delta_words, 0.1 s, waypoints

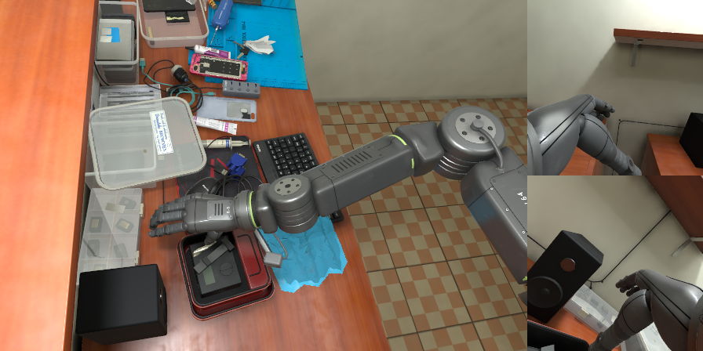R -44 589 217, -47 88 -2, -88 -47 -4, 81, tips 13 -11 103, 17 90 104, 4 90 106, -11 90 102, -23 85 87. L 127 470 -201, -50 66 55, 82 16 56, 81, tips 13 10 103, 18 -89 104, 3 -89 105, -11 -90 102, -24 -88 86. Camera 725, 14 85 50, 99 -16 0

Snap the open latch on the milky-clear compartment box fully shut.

R left 19 down 4 away 7 close 1t500506502i500491502m500494500r500494500l500494503 L right 0 tipaway 0
